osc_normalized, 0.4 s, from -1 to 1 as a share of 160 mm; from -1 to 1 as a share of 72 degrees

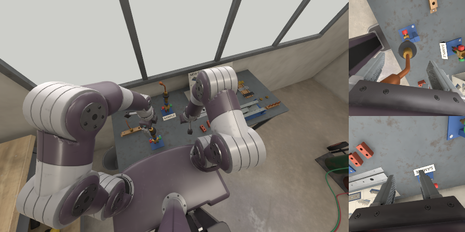R 327 -227 1018, 29 -4 -96, 14 99 0, 51. L 317 -4 1117, 0 1 -100, 85 -52 -1, 94. Base. Camera 4 -25 1725, 47 -18 -86, -36 -93 0

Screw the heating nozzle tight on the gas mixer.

[0.000, 0.000, 0.000, 0.000, 0.000, 0.000, -0.09, 0.031, -0.007, 0.003, 0.007, 0.001, 0.665, -0.99, 0.000, 0.000, 0.000]
